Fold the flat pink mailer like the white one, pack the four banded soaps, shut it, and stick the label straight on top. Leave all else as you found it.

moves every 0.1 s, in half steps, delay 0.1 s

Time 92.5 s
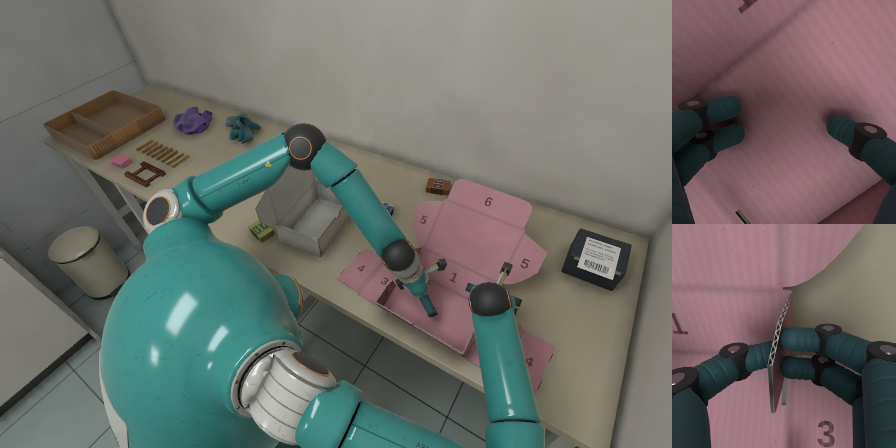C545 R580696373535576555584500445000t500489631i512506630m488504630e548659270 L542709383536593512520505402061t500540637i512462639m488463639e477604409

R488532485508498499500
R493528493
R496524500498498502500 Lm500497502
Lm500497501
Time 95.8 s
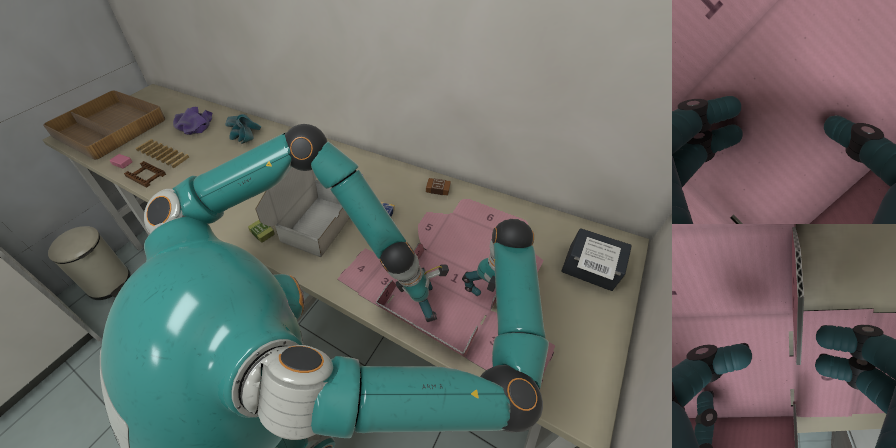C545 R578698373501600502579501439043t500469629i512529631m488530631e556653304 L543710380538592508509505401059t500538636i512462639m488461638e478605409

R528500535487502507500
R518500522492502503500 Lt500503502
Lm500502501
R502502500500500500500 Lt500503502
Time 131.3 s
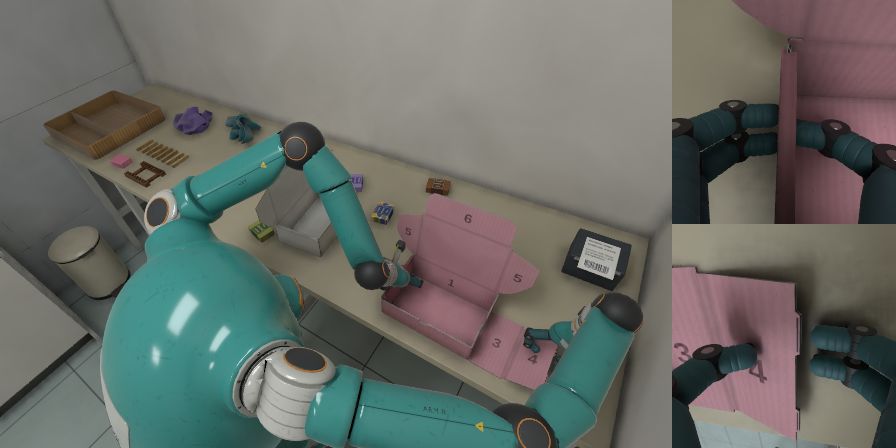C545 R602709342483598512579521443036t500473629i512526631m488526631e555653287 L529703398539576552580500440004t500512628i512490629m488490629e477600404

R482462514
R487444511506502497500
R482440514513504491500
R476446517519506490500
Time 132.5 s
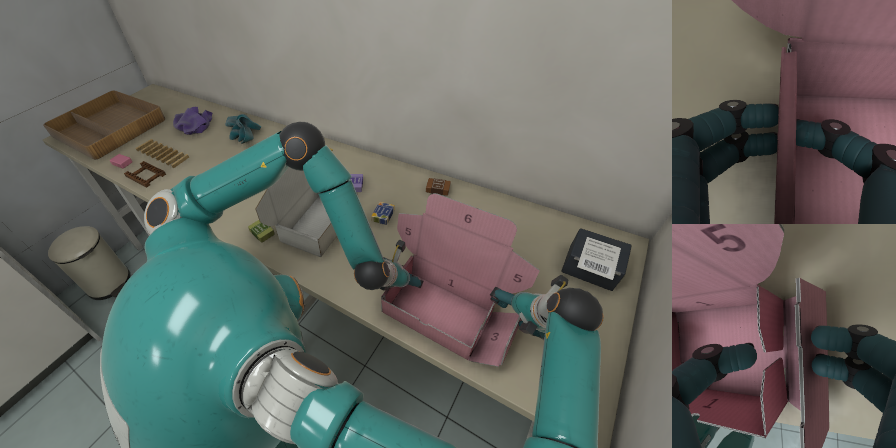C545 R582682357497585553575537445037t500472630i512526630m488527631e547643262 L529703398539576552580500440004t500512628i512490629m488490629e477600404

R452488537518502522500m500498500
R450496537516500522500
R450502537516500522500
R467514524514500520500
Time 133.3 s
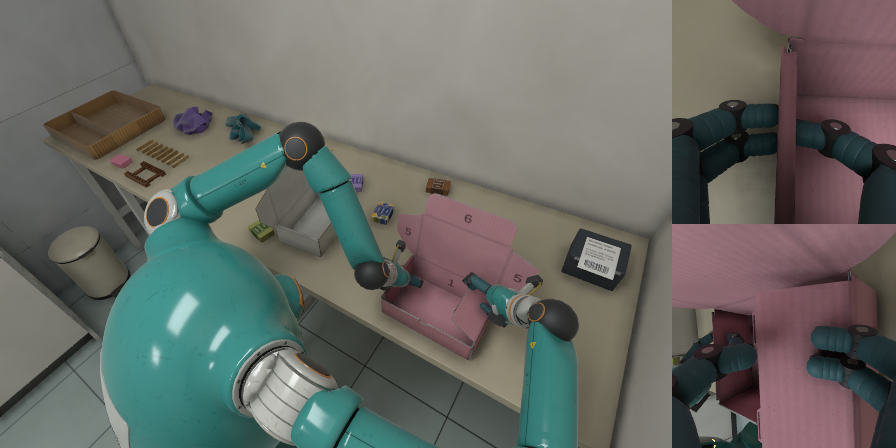C545 R569683367480569569562563454035t500472630i512526630m488523629e546652261 L529703398539576552580500440004t500512628i512490629m488490629e477600404

R528544481485504470500m500505503
R515546490488504466500m500506503
R502542500492506465500m500502500
R496540504494508463500t500501500
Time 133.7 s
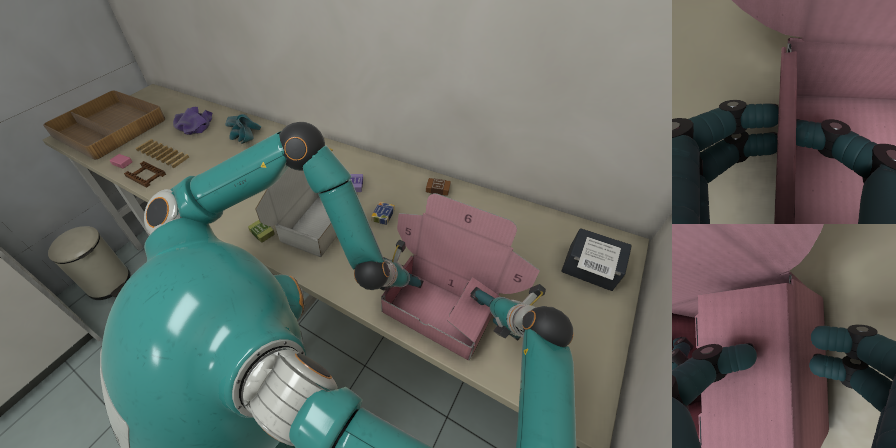C545 R574692363496578563572546448037t500472629i512526630m488526631e545649259 L529703398539576552580500440004t500512628i512490629m488490629e477600404

R493534505496506463500t500502500m500499499
R493528505498504464500
R496520504498504462500t500502501
R498518502498504462500
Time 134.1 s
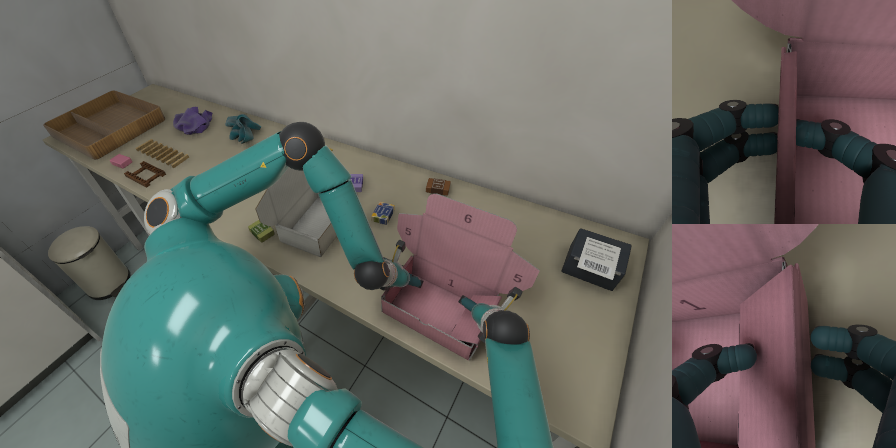C545 R573698364517578560578527443037t500472629i512526630m488526630e544649257 L529703398539576552580500440004t500512628i512490629m488490629e477600404

R500516502498504462500
R500512504497504470500
R502506502
hold
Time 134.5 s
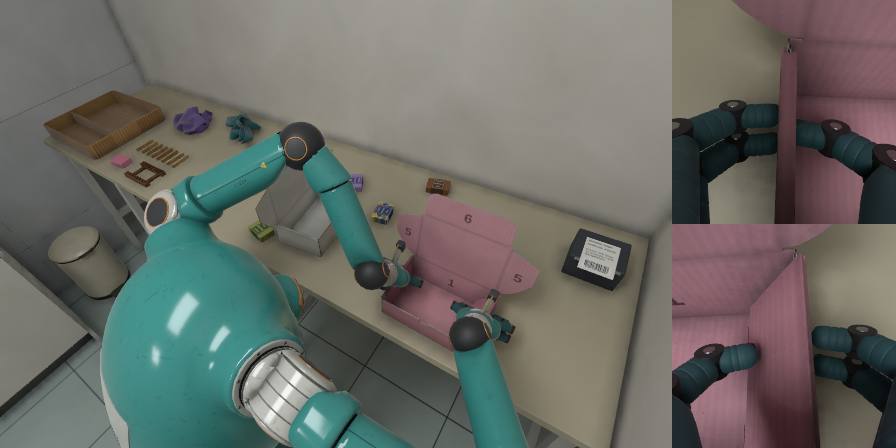C545 R573702365540571557581501441036t500473630i512526630m488526630e543655257 L529703398539576552580500440004t500512628i512490629m488490629e477600404

hold
hold
R504502498506492505500t500501499
R506502499511486509500t500503498i500498499m500497499
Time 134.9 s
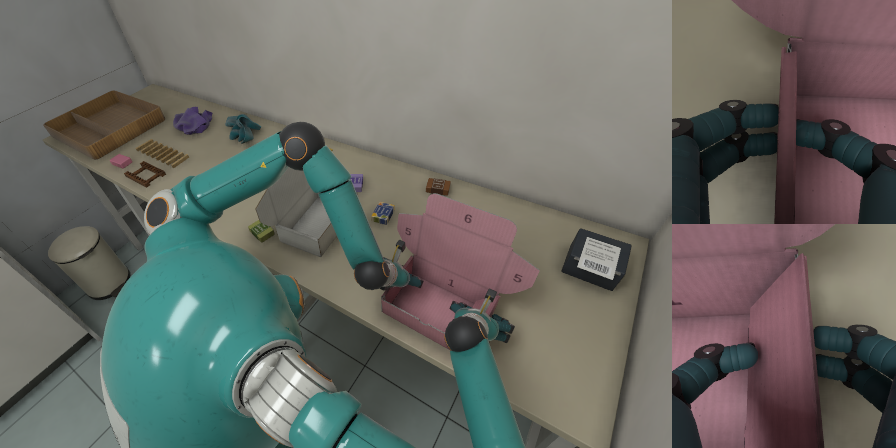C545 R573702365542571557581500441036t500473630i512526630m488526630e542655257 L529703398539576552580500440004t500512628i512490629m488490629e477600404

R506502499511484511500t500506497i500496499m500495499
R506500499511484509500t500507497i500495499m500495499
R506502497513484512500t500506498
R506502497513482512500t500498501i500502501m500502501
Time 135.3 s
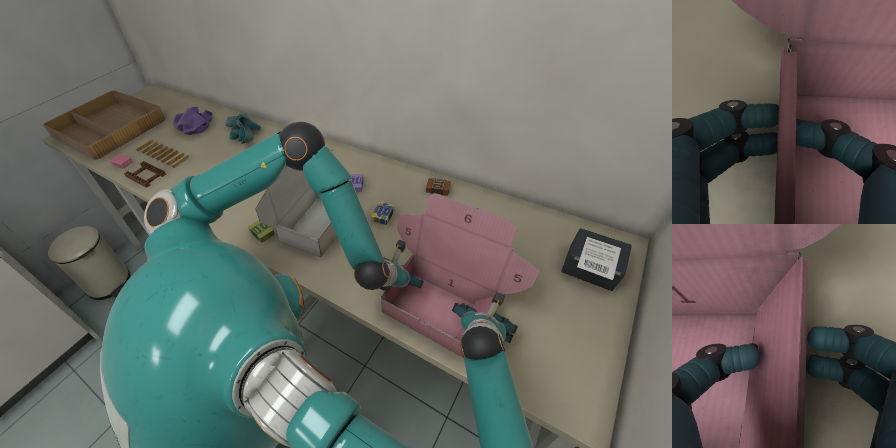C545 R573701365530568567586510450030t500476628i512523629m488522630e541650254 L529703398539576552580500440004t500512628i512490629m488490629e477600404

R506502497513482512500
R506502499513484512500t500497501
R508502499513486512500
R508500499511484509500
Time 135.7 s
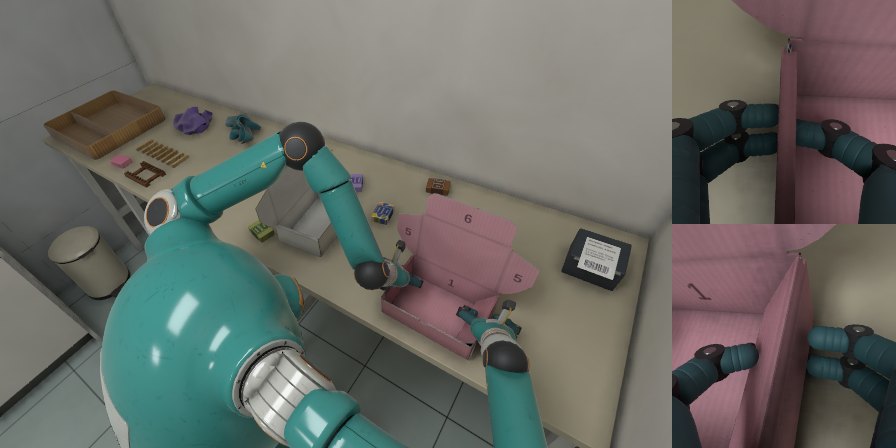C545 R574701365516563576590522463034t500473630i512524630m488524630e541645253 L529703398539576552580500440004t500512628i512490629m488490629e477600404

R508500499511484509500t500501500
R508500499513484510500
R508500499513484512500t500503499
R506502499513486510500t500505498
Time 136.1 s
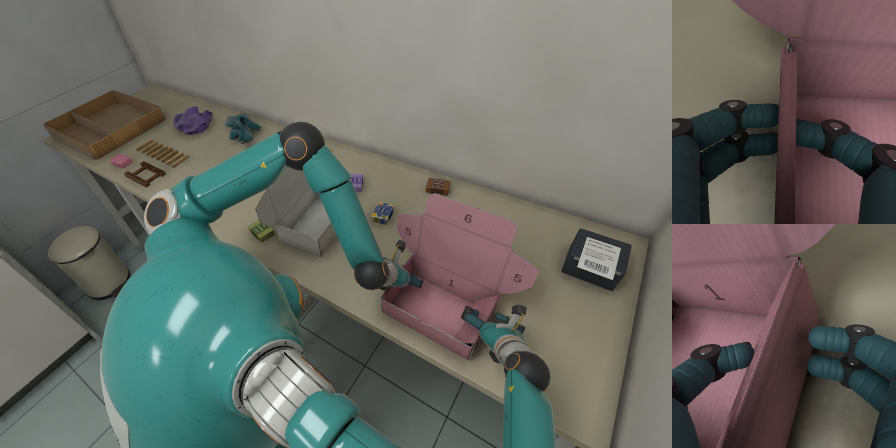C545 R575701365502556582592531476037t500471631i512525630m488524630e539652252 L529703398539576552580500440004t500512628i512490629m488490629e477600404

R504508498509490505500
R504514498t500506497
R502518498t500506497
R500520498498500502500
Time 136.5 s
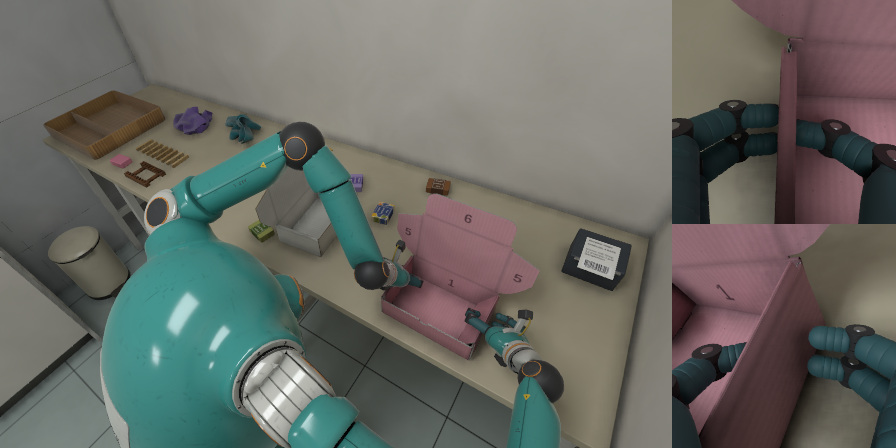C545 R575702365494551586592537485036t500472631i512525630m488524630e538660253 L529703398539576552580500440004t500512628i512490629m488490629e477600404

R498526500t500506498
R496530502
R494534503t500506499
R492538503
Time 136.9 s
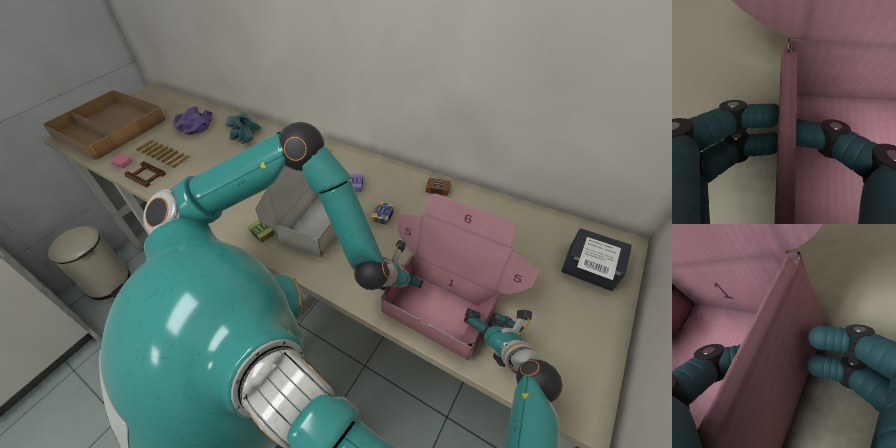C545 R575702365494551585591538484033t500474629i512525630m488524630e539660254 L529703398539576552580500440004t500512628i512490629m488490629e477601404

hold
hold
hold
Rt500503500
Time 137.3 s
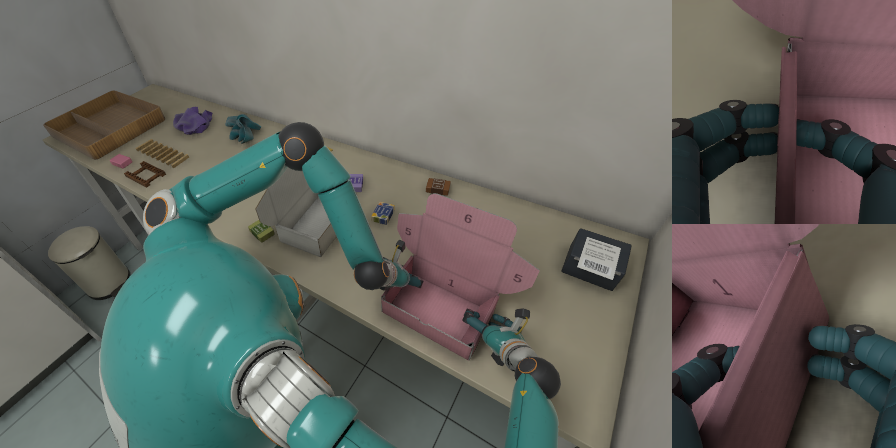C545 R574703366493554584591538483032t500476629i512525630m488524630e539660254 L529703398539576552580499440004t500512628i512490629m488490629e477601404

hold
Rt500502500
Rt500501500
R502514500t500500501i500496500m500495500e492516495
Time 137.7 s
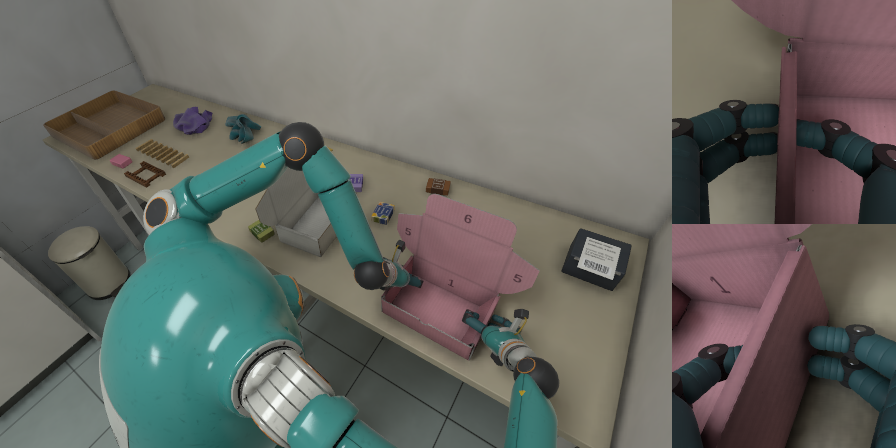C545 R574704366493554584591538483031t500476629i512525630m488524630e539660254 L529703398539576552580500440004t500512628i512490629m488490629e477601404

R506492497t500499500
R508482497i500495500m500495500
R506484499i500496501m500501500
Ri500496500
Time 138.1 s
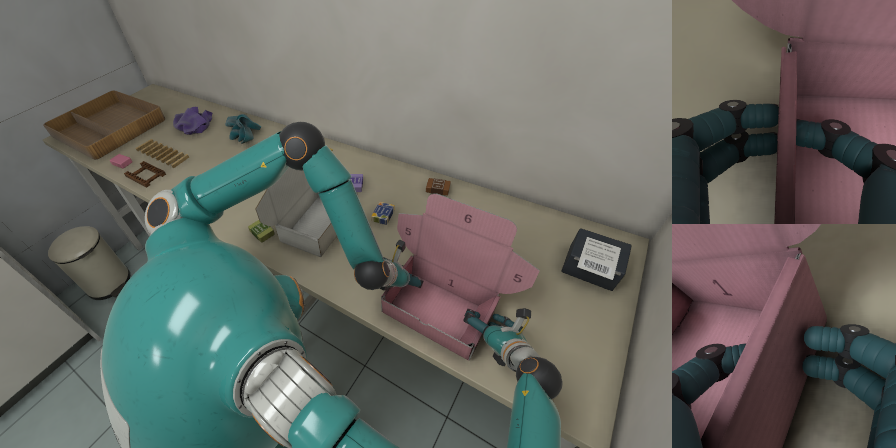C545 R575702365493553584591537484029t500474630i512521630m488520630e539658254 L529704398539576552580500440004t500512628i512490629m488490629e477601404

Rt500501500i500495500
Rt500502500i500499500m500499500
Rt500508497i500496498m500495498
Rt500513494i500492496m500490496
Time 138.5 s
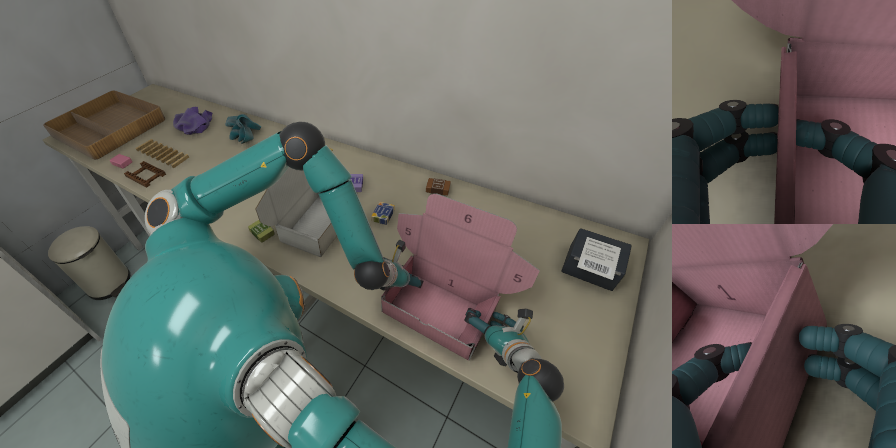C545 R575701365494551586592537485029t500474630i512518631m488522631e539659253 L529704398539576552580500440004t500512628i512490629m488490629e477600404

Rt500516492i500488494m500489495
Rt500511494
Rt500509497i500489496m500491497
Rt500507498i500490496m500492498
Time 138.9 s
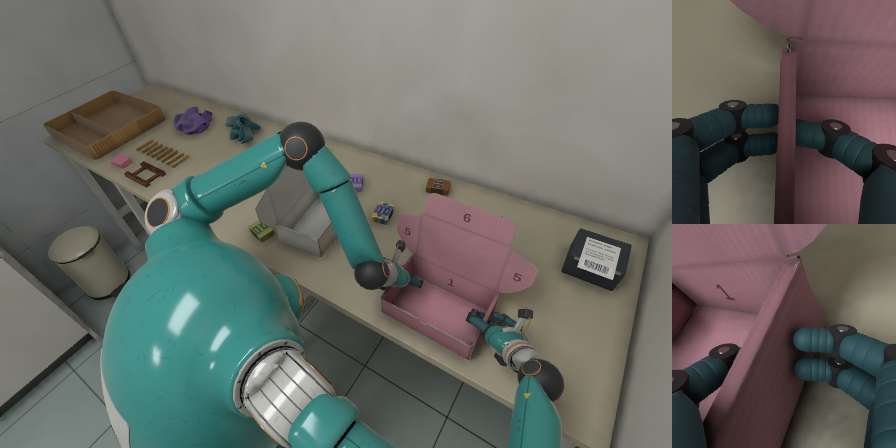C545 R575701365494551586592537485014t500484626i512514629m488515628e539659253 L529704398539576552580500441004t500512628i512490629m488490629e477600404

Rt500508497i500489496m500491497
Rm500492497
Rt500511494i500489496m500490497
Rt500512493
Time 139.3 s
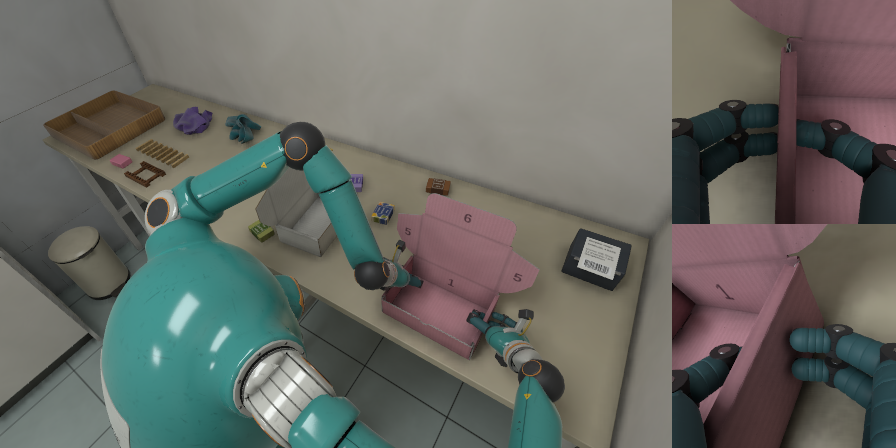C545 R575701365494551586592536484012t500483629i512512628m488512628e539658253 L529704398539576552580500441004t500512628i512490629m488490629e477600404

Ri500490497
R498506504t500510494i500492498m500493498
R496514504t500508495i500494499m500494498
R496520504t500507496i500495500m500496499
R496528504i500496500
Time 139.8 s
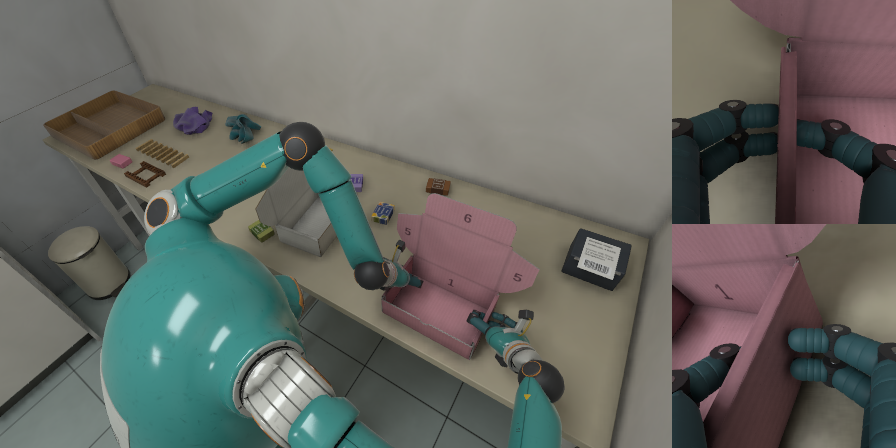C545 R576701365495551586592536484011t500483629i512511628m488511628e539659253 L529704398539576552580500441004t500512628i512490629m488490629e477600404

R496534504t500506497i500497501m500497501
R494540503i500497500m500498501
R494540501
Rt500506497
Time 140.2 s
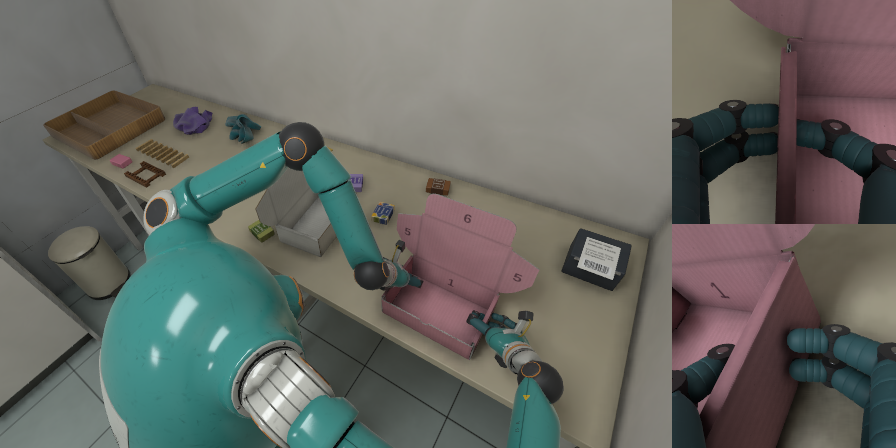C545 R576702365495551586592536484012t500482629i512510628m488511627e539660253 L529704398539576552580500441004t500512628i512490629m488490629e477601404

Rm500499501
hold
hold
R496524502t500503499i500499501 L500506500t500494497i500506498m500506498
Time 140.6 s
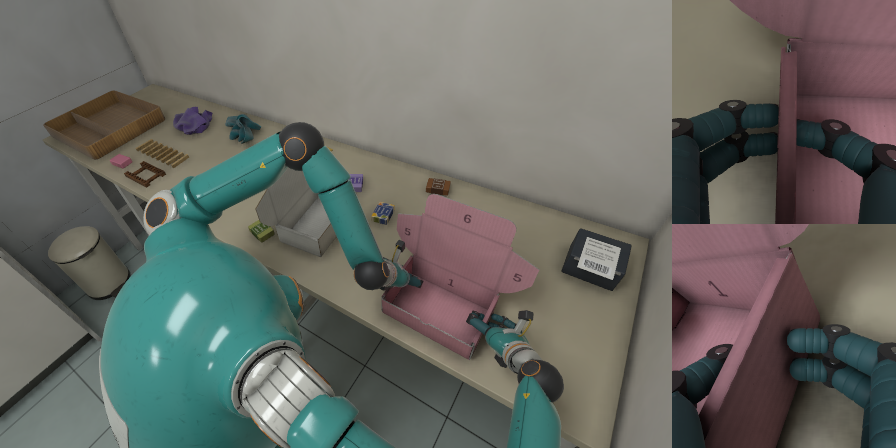C545 R576703365495553585591537483012t500481629i512510628m488511627e539659254 L529704398539576552580500441004t500512628i512490629m488490629e477601404

R498514502502498498500t500500501i500499500m500499500 L502496500500500500500t500500499i500501500m500501500
R500504502502500498500t500499500i500501500m500501500 L502496500t500502500i500499500m500499500
R502496500t500497500i500503500m500503500 Lt500503500i500497500m500497500
R502496500504500500500t500496499i500504500m500504500 Lt500503500i500496500m500496500
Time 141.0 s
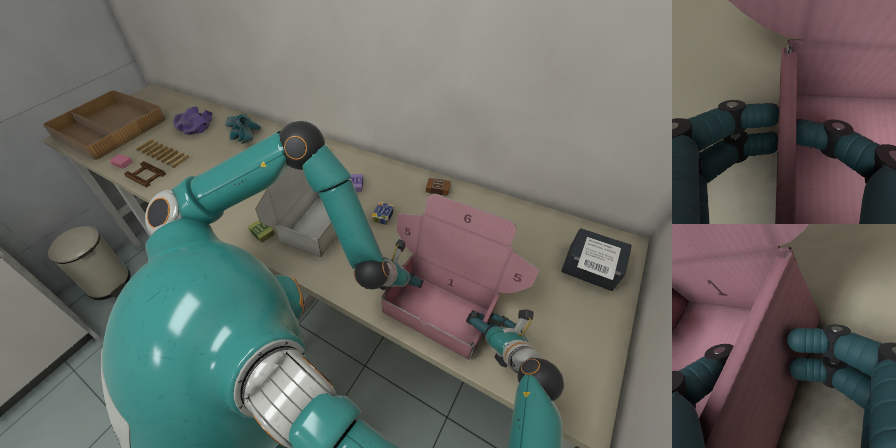C545 R576703365495554584591537482014t500480630i512511628m488512628e539658253 L529703398539576552580500441008t500514628i512489630m488489630e476600404

Rt500493501i500510501m500509501 Lt500507500i500491500m500491500
Rt500491500i500512502m500511502 Lt500514501i500486500m500486500
Rt500495500i500510502 Lt500515501i500486500m500487500
R500502500t500499499i500506501m500506501 Lt500512501i500493500m500493500
